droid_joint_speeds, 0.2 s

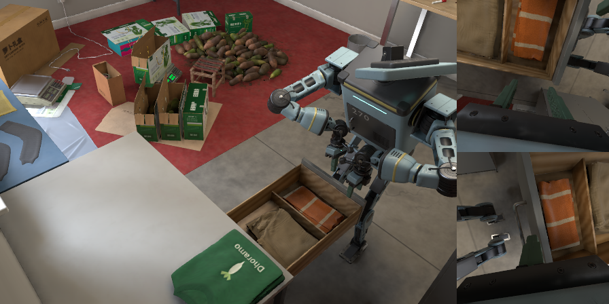R joints 106 18 -119 138 40 -75 40, 269 -27 173, 22 23 -95, 97 -1 22, 0. L joints 117 42 -103 126 84 -79 -7, 388 159 257, 0 0 -100, -100 1 0, 60. Torso joints 416. Base. Camera 1590 682 1558, -49 -55 -68, -76 65 2

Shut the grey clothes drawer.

[-0.19, -0.02, -0.14, -0.15, -0.27, 0.04, 0.02, 1.00, 0.06, 0.14, 0.03, 0.06, 0.07, -0.04, -0.09, 0.45, 0.000, 0.000, 0.000, 0.00]
